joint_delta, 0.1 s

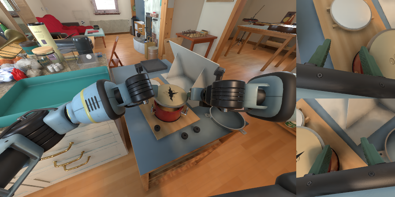R joints 129 60 -98 132 -137 85 90, 539 -284 138, 71 -19 -67, -25 -97 1, 60. L joints 105 9 -72 100 -150 92 67, 598 -46 137, 73 -13 -67, -19 -98 -2, 59. Torso joints 330. Base. Head -7 44. Camera 220 -11 455, 72 -9 -69, -13 -99 0

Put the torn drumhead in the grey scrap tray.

R503496508501507491498503 L501493504503507494499502
